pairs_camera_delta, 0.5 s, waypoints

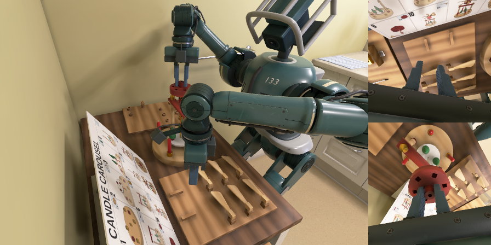R -10 -140 740, -4 91 42, 100 7 -7, 19. L 23 132 534, -2 83 55, 5 -55 83, 28. Base. Camera 1388, 2 -83 -55

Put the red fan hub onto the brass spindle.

R: position x=+0 y=+10 z=+6 grip=-10 | L: position x=+0 y=+0 z=+0 | base forward=+0 left=+0 turn_left=+0.0
